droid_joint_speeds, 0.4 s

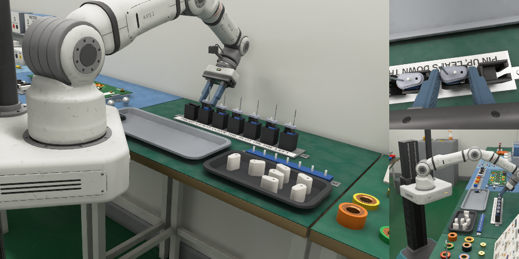R joints -43 69 50 5 98 -170, 481 420 882, -50 -35 -79, -54 84 -3, 38. Torso joints 528. Base. Camera 97 -739 1212, 27 90 -33, 96 -26 7

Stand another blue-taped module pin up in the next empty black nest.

[0.00, 0.01, 0.01, 0.00, -0.02, 0.00, 0.57, 0.000, 0.000, 0.000, 0.000]
